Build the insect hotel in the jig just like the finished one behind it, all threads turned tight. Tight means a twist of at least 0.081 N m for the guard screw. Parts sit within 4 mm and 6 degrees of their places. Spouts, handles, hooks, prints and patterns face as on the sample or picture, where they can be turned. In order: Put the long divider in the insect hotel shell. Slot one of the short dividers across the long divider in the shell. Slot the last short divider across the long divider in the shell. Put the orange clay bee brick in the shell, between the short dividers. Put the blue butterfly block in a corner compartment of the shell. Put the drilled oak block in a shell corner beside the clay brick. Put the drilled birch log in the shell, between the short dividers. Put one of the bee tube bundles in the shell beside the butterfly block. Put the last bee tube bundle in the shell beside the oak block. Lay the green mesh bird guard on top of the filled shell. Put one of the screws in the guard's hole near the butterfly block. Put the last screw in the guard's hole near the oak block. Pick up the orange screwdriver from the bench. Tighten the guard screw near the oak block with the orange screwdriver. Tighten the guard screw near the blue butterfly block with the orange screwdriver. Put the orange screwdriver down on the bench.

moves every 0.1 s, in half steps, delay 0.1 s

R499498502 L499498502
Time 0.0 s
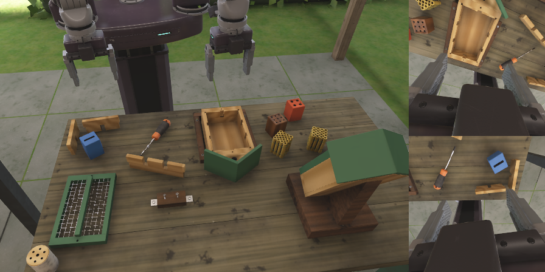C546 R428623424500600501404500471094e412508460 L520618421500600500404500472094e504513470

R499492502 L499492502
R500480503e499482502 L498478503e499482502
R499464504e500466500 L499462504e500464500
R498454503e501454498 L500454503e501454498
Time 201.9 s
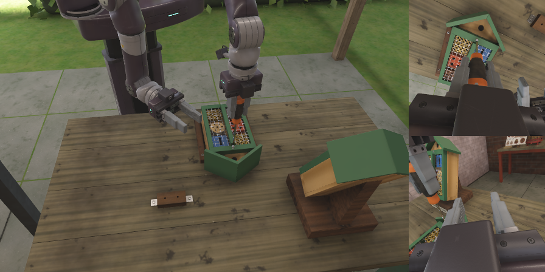C546 R496638395572505430430500428046e450567439 L526637403500600500415500448027e511538457

L500498503500390500500
L502498504500390500500
L499498502501390498500
L499498502501392498500
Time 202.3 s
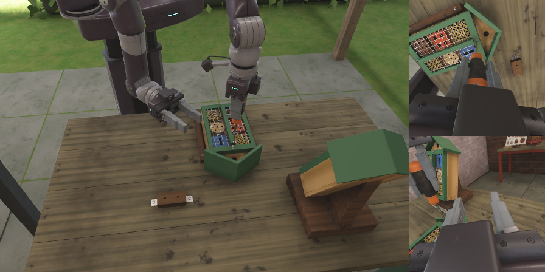C546 R496638395572505430430500428046e450567439 L526637403500600500478500402027e511538457

L500498503500390500500
L500500503500400500500
L500508503500440500500
L500516503500488500500
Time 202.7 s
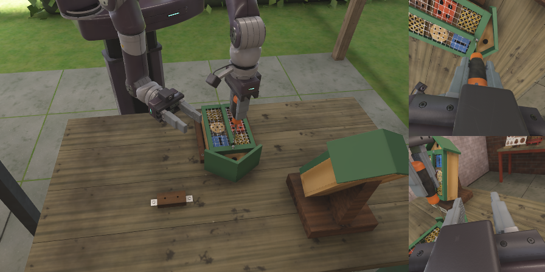C546 R496638395572505430430500428046e450567439 L526638403500600500549501413027e511538457

L498512503498544499500
L498504503498588499500
L498504499500608500500
L499504502500612500500
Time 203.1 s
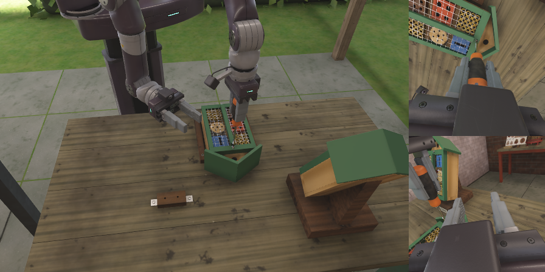C546 R496638395572505430430500428046e450567439 L526639403500600500513500401027e511539457

L500504500499612502500
L499504502499612502500
L496504502498614499500
L496504502498614499500
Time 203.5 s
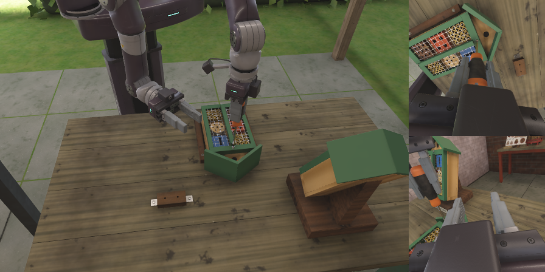C546 R496638395572505430430500428046e450567439 L526639403499600500438500422027e511539457

L497504500500612500500
L500504503499612502500
L499504502499612502500
L499504504497612500500
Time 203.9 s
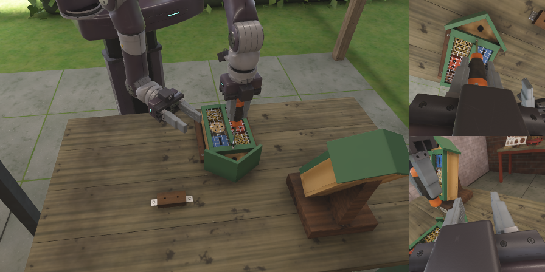C546 R496638395572505430430500428046e450567439 L526640403499600500400499491027e511540457

L495504504498614499500
L496504505498614499500
L499504502500612500500
L500504503499614502500
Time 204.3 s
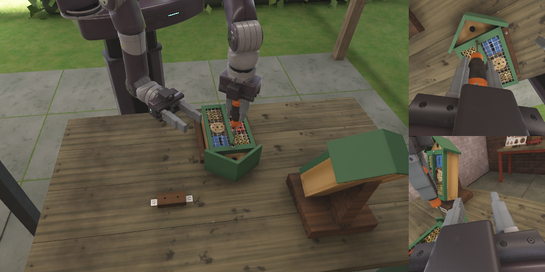C546 R496638395572505430430500428046e450567439 L525640403500600500418500557027e511539457

L500504507497612500500
L499504504497612500500
L499504504498614499500
L499504502500614500500
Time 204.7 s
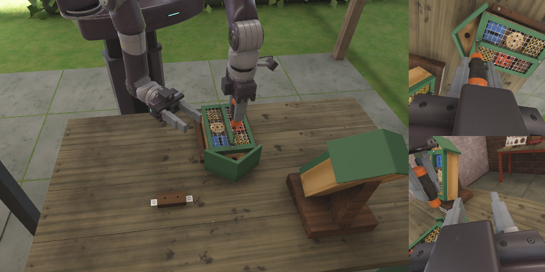C546 R496638395572505430430500428046e450567439 L526640404499600500485500599027e511539457

L499504504498612499500
L498504503498612499500
L501504506497612500500
L503504502499604502500
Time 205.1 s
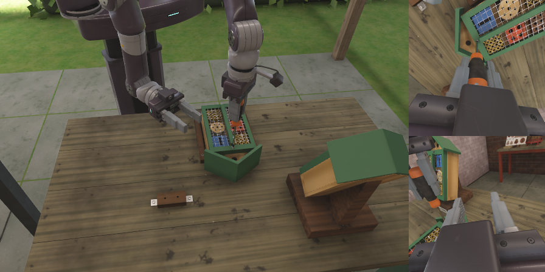C546 R496638395572505430430500428046e450567439 L525640404500600500569500573027e511539457

L499504502500562500500
L497504500501524498500
hold
hold
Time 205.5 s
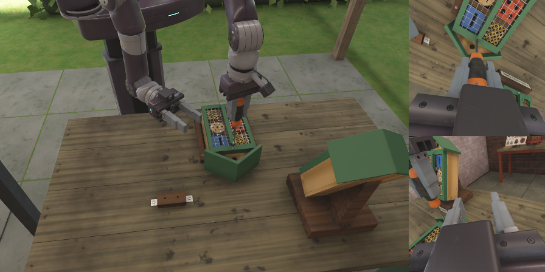C546 R496638395572505430430500428046e450567439 L526640404500600501591500542027e511539457

L502500504499494502500
L502498504499490502500
L500490503500492500500
L497482500501490498500
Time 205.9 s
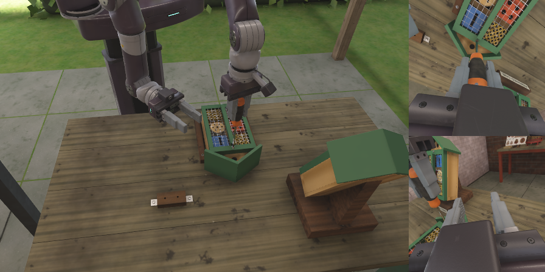C546 R496638395572505430430500428046e450567439 L526640404499600500589501547027e511539457

L496484502501456498500
L498492503500416500500
L498498503500396500500
L497498500501390498500
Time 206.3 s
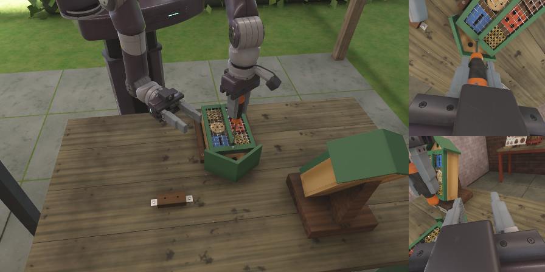C546 R496638395572505430430500428046e450567439 L526638404499600500562500578027e511537458

L497498500501392498500
L499498502500392500500
L499498502500390500500
L497498500501390498500
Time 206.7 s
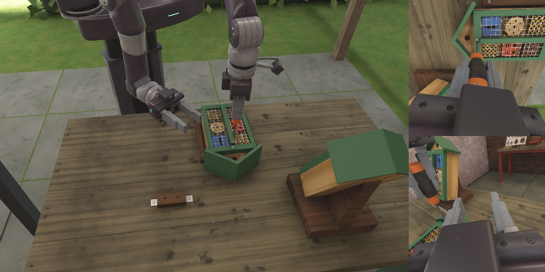C546 R496638395572505430430500428046e450567439 L525638404500600500488500599027e511538458

L497498500501390498500
L499498502500392500500
L500498500500390500500
L500496503500390500500
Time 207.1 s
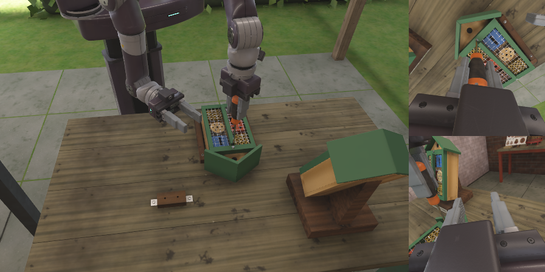C546 R496638395572505430430500428046e450567439 L525638404500600500421500561027e511538457

L500496503500390500500
L500498503500390500500
L503498500502390501500
L500498500500392500500
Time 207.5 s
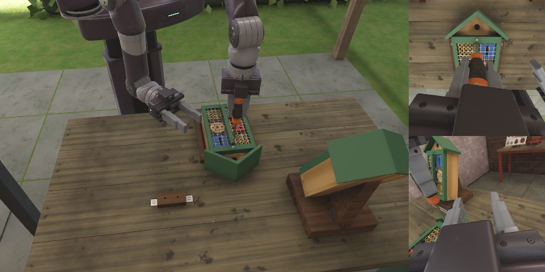C546 R496638395572505430430500428046e450567439 L526638404500600500401500486027e511538457

L498498499501392498500
L498498503501392498500
L500498503500390500500
L501498506500390500500
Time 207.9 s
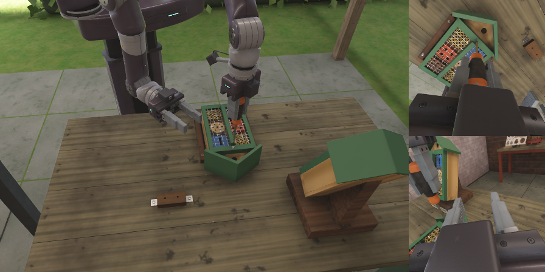C546 R496638395572505430430500428046e450567439 L526638403500600500441500420027e511538457

L502498504500392500500
L502498504500390500500
L500498503500390500500
L499498504500398500500
